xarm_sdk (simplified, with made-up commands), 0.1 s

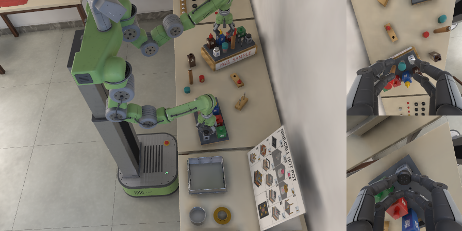R 453 -171 84, 0 0 -100, -91 42 0, 25, tips 18 -20 146, 18 21 146, -18 5 141, -18 -6 141. L 592 336 311, 0 0 -100, -99 11 0, 42, tips 18 29 147, 18 -29 147, -18 -29 147, -18 29 147. Base. Camera 424 -1126 1612, -9 57 -82, 99 -1 -11
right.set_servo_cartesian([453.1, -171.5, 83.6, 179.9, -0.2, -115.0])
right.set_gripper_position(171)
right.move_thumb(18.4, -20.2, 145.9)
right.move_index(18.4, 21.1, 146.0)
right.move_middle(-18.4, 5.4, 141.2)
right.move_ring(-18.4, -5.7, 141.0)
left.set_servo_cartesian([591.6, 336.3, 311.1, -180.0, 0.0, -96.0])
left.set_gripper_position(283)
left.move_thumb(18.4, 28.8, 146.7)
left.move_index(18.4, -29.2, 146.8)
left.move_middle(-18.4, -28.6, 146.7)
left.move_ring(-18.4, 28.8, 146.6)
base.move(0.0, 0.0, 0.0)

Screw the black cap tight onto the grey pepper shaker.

right.set_servo_cartesian([459.6, -177.2, 83.9, 180.1, -0.1, -144.0])
right.set_gripper_position(72)
right.move_thumb(18.4, -0.2, 137.9)
right.move_index(18.4, -7.1, 133.9)
right.move_middle(-18.4, -6.1, 135.6)
right.move_ring(-18.4, 5.7, 135.4)
left.set_servo_cartesian([591.4, 336.3, 311.2, -180.0, 0.0, -96.0])
left.set_gripper_position(285)
left.move_index(18.4, -29.9, 146.7)
left.move_middle(-18.4, -28.1, 146.7)
left.move_ring(-18.4, 28.5, 146.9)
base.move(0.1, 0.0, 0.0)
